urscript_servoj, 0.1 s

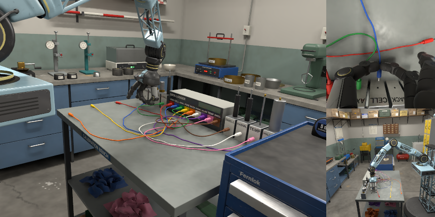R joints 3 57 23 83 -15 46 -63, 799 181 882, -8 12 -99, 11 99 12, 0, tips 0 -14 158, 30 105 171, 0 8 160, -30 104 171. Torso joints 576. Base. Camera -106 -686 1242, 74 61 -29, 65 -76 6
servoj([0.0583, 0.9978, 0.3948, 1.4477, -0.2671, 0.8098, -1.1043])
rq_move(255)
set_thumb([0.000, -0.014, 0.158])
set_index([0.030, 0.105, 0.171])
set_middle([0.000, 0.008, 0.160])
set_ring([-0.030, 0.104, 0.171])
set_torso([0.576])
set_base([0.000, 0.000, 0.0000])

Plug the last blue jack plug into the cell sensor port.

servoj([0.0587, 1.0063, 0.3950, 1.4244, -0.2677, 0.8236, -1.1106])
set_thumb([0.000, -0.012, 0.157])
set_middle([0.000, 0.003, 0.158])
set_base([0.000, 0.000, 0.0001])
